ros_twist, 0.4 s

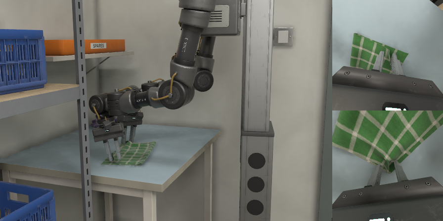R 437 -95 798, 13 2 -99, 52 85 9, 36. L 403 169 803, -22 5 -97, 96 17 -21, 22. Base. Camera -79 1489 1236, 21 -96 -18, -98 -21 -1

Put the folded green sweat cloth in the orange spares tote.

right_twist: {linear: {x: 0.003, y: 0.000, z: 0.000}, angular: {x: 0.00, y: 0.00, z: 0.00}}
right_gripper: {position: 0.036}
left_twist: {linear: {x: 0.006, y: 0.002, z: -0.001}, angular: {x: 0.00, y: 0.00, z: 0.00}}
left_gripper: {position: 0.022}
cmd_vel: {linear: {x: 0.000, y: 0.000}, angular: {z: 0.000}}
